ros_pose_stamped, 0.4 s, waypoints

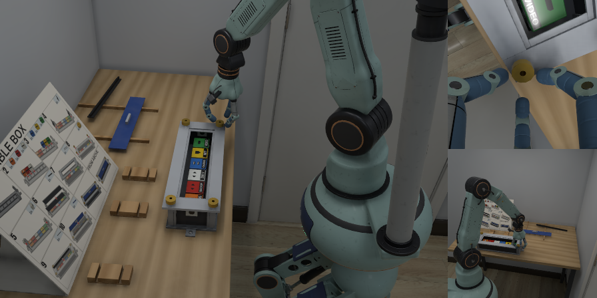R 281 -234 898, 4 -6 -100, 58 -81 7, 37, tips 0 -27 147, 23 13 146, -23 13 147. Base. Camera 281 896 1620, -1 -80 -59, -100 -3 6
pose: {position: {x: 0.2814, y: -0.2340, z: 0.8979}, orientation: {x: 0.952, y: 0.304, z: 0.011, w: 0.033}}
gripper: {position: 0.0373}
thumb: {thumb_x: 0.0000, thumb_y: -0.0265, thumb_z: 0.1469}
index: {index_x: 0.0231, index_y: 0.0134, index_z: 0.1464}
middle: {middle_x: -0.0231, middle_y: 0.0135, middle_z: 0.1468}
base: {forward: 0.0000, left: 0.0000, turn_left: 0.000}

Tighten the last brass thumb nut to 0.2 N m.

pose: {position: {x: 0.3075, y: -0.2372, z: 0.8984}, orientation: {x: 0.707, y: 0.707, z: 0.025, w: 0.024}}
gripper: {position: 0.0376}
index: {index_x: 0.0238, index_y: 0.0137, index_z: 0.1464}
middle: {middle_x: -0.0230, middle_y: 0.0135, middle_z: 0.1469}
base: {forward: -0.0001, left: -0.0001, turn_left: 0.000}
